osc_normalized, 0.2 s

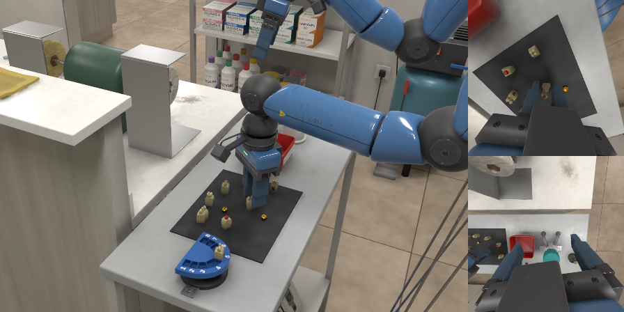R 558 -222 232, 25 0 -97, 0 -100 0, 94. L 502 87 32, 0 0 -100, -64 77 0, 27. Base. Camera 364 870 632, 19 -82 -54, -97 -25 4

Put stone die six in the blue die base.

[0.000, 0.000, 0.000, 0.000, 0.000, 0.000, -1.00, 0.001, 0.001, -0.028, 0.000, 0.000, 0.000, 0.43, 0.000, 0.000, 0.000]
